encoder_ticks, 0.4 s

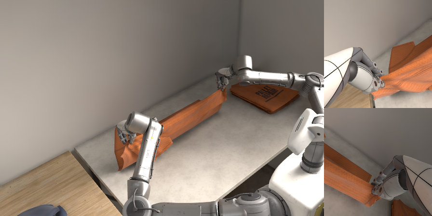R joints 72 66 -54 104 60 -75 55, 745 -294 204, 11 0 -99, 99 0 11, 0, tips 17 41 135, 26 54 136, 6 56 136, -11 51 132. L joints 61 59 -35 104 53 -86 47, 739 308 206, 11 1 -99, -99 -1 -11, 0, tips 17 -39 135, 26 -54 136, 6 -55 136, -11 -52 132. Torso joints 575. Base. Camera -274 799 1195, 66 -45 -60, -61 -79 -8
2871,2802,1435,3234,2729,1198,2670,0,17,41,135,26,54,136,6,56,136,-11,51,132,2746,2716,1654,3233,2650,1070,2585,0,17,-39,135,26,-54,136,6,-55,136,-11,-52,132,575,0,0,2048

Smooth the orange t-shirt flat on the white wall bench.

2784,2849,1437,3352,2652,1231,2747,0,23,84,112,18,30,123,5,43,129,-11,52,132,2642,2747,1670,3349,2596,1096,2645,0,22,-80,113,19,-30,123,5,-41,129,-11,-51,132,575,0,0,2048
